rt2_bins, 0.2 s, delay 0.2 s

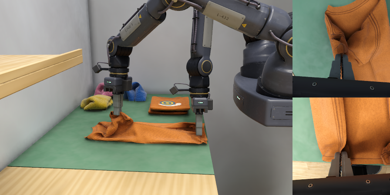R 307 64 809, -1 17 -99, 4 -98 -17, 2. L 588 73 879, 5 11 -99, -35 -93 -12, 3. Base. Camera 355 1081 1192, 13 -96 -25, -99 -12 -2

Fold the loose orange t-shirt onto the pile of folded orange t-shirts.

0 128 128 128 128 128 128 255 129 122 123 130 126 120 255 128 128 128
